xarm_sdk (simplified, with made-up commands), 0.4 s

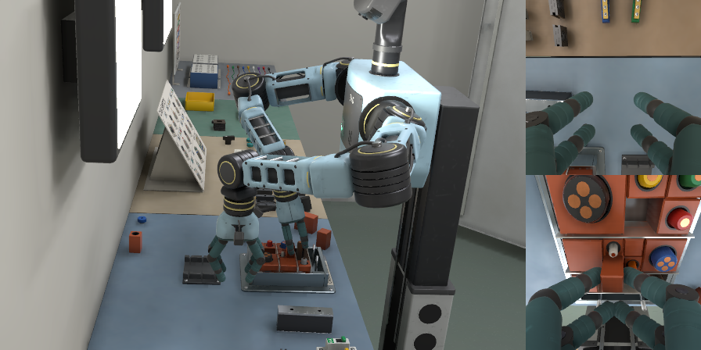R 217 10 965, -26 2 -96, 0 -100 -2, 13, tips 19 -15 131, 19 14 131, -19 6 128, -19 -5 127. L 380 296 1050, 0 0 -100, 100 -1 0, 38, tips 19 27 131, 19 -27 132, -19 -27 131, -19 26 131. Base. Camera 436 1490 1722, -8 -93 -36, -100 6 6
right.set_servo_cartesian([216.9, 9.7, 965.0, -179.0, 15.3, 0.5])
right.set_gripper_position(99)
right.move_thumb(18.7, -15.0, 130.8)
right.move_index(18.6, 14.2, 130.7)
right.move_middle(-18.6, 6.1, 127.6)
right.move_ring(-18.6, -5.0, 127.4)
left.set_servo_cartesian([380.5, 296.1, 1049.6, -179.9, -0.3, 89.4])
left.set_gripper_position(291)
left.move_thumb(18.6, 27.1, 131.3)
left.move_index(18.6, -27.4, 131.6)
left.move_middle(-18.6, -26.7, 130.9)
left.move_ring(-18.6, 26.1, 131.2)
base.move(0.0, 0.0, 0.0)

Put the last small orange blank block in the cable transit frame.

right.set_servo_cartesian([215.8, 11.6, 964.9, -178.9, 15.3, 0.4])
right.set_gripper_position(0)
right.move_thumb(18.7, -15.0, 130.3)
right.move_index(18.6, 13.8, 130.3)
right.move_middle(-18.6, 6.6, 127.1)
right.move_ring(-18.6, -5.5, 126.9)
left.set_servo_cartesian([380.2, 296.2, 1049.7, -179.9, -0.3, 89.4])
left.set_gripper_position(288)
left.move_thumb(18.6, 27.0, 131.3)
left.move_index(18.6, -27.0, 131.6)
left.move_middle(-18.6, -26.6, 131.0)
left.move_ring(-18.6, 25.7, 130.7)
